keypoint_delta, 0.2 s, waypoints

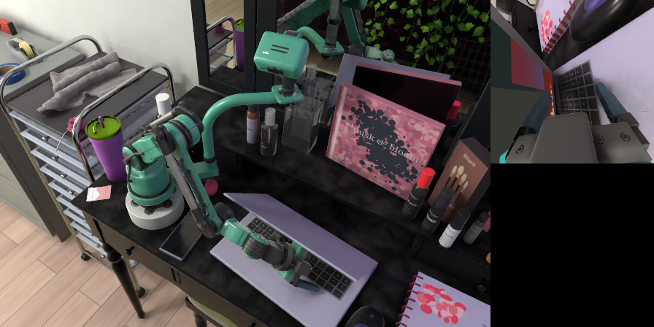R 163 753 421, 82 58 2, -46 68 -57, 69. Camera 807, 0 71 70, 100 0 0

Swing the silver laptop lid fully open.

R520501528488543474462508444
